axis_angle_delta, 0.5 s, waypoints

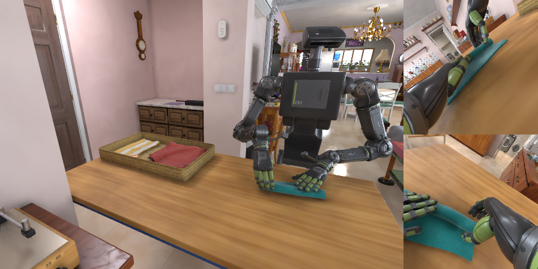R 492 -104 839, -7 25 -97, 99 17 -3, 50, tips 15 14 124, 21 79 125, 4 79 125, -12 80 122, -27 82 110. L 401 25 771, 41 -26 -87, -83 29 -48, 30, tips 56 -104 74, 27 -147 93, 5 -152 104, -18 -144 98, -40 -122 86. Base. Camera 1284 -21 1295, -85 -44 -31, -46 89 -1

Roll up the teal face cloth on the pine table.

right position: 0.3 -0.1 -1.2; rotation: -0.16 0.99 0.00 10.3; gripper: 5.0; thumb: 0.0 0.0 0.0; index: 0.0 0.0 0.0; ring: 0.0 0.0 0.0; little: 0.0 0.0 0.0
left position: 0.1 0.0 0.0; rotation: 0.07 0.58 -0.81 0.5; gripper: 3.0; thumb: 0.0 0.0 0.0; index: 0.0 0.0 0.1; middle: 0.0 -0.2 -0.3; ring: 0.0 0.0 0.0; little: 0.0 0.1 0.1
base: 0.0 0.0 0.0
